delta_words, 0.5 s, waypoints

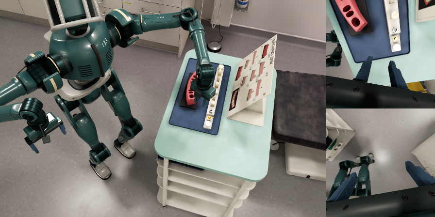R -425 1010 570, 0 100 0, -72 0 -69, 110. L 192 1135 858, -1 100 0, 76 1 -65, 37. Base. Camera 2122, 1 81 58, 100 -1 0

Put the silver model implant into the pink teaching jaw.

R right 0 L right 70 down 69 away 32 ccw 25 tipright 1 B500500500
